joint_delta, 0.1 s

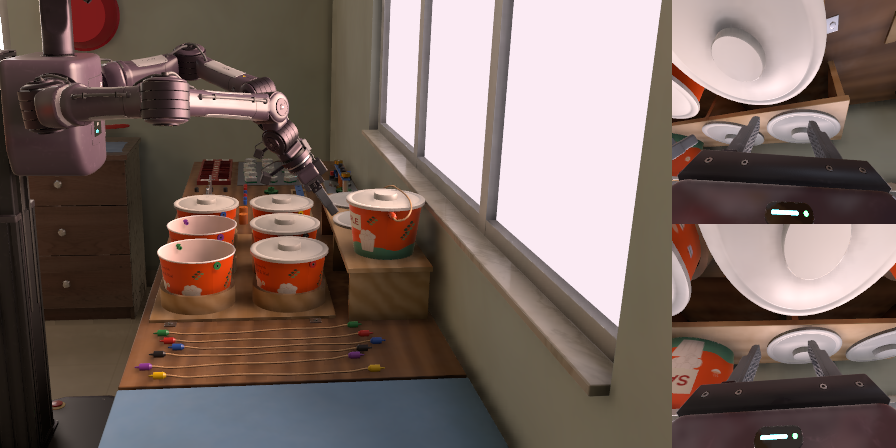R joints 98 31 -103 80 -56 -16 131, 694 -138 175, 57 5 -82, -10 99 -1, 68. L joints 103 33 -112 86 -46 -6 122, 671 108 175, 52 -22 -82, 38 93 -1, 68. Torso joints 702. Base. Camera 518 -1900 644, 10 95 -28, 99 -10 2

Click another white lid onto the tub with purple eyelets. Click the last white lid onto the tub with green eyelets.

R486408501363512536464500 L479410496345486515539500
